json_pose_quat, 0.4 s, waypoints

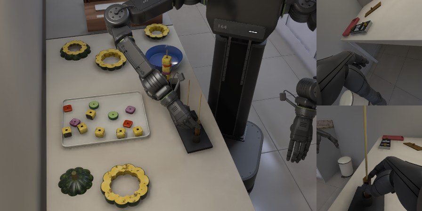R 503 -58 897, -26 62 -74, 88 47 8, 4, tips 14 30 104, 12 55 106, 5 38 54, -8 36 48, -18 34 44. L 502 260 886, 0 0 -100, -100 0 0, 81, tips 13 10 103, 18 -89 104, 3 -90 105, -11 -90 102, -24 -88 86. Base. Camera 1397 91 1850, -68 -22 -70, -31 95 0
{"right": {"position": [0.503, -0.058, 0.897], "rotation": [0.290, -0.468, -0.806, -0.219], "gripper": 0.004, "thumb": [0.014, 0.030, 0.104], "index": [0.012, 0.055, 0.106], "middle": [0.005, 0.038, 0.054], "ring": [-0.008, 0.036, 0.048], "little": [-0.018, 0.034, 0.044]}, "left": {"position": [0.502, 0.260, 0.886], "rotation": [0.001, 0.707, -0.707, -0.001], "gripper": 0.081, "thumb": [0.013, 0.010, 0.103], "index": [0.018, -0.089, 0.104], "middle": [0.003, -0.090, 0.105], "ring": [-0.011, -0.090, 0.102], "little": [-0.024, -0.088, 0.086]}, "base": [0.000, 0.000, 0.000]}

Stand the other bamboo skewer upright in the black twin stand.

{"right": {"position": [0.504, -0.058, 0.870], "rotation": [0.289, -0.468, -0.806, -0.219], "gripper": 0.000, "thumb": [0.014, 0.037, 0.101], "index": [0.013, 0.048, 0.104], "ring": [-0.009, 0.036, 0.048]}, "left": {"position": [0.502, 0.261, 0.886]}}
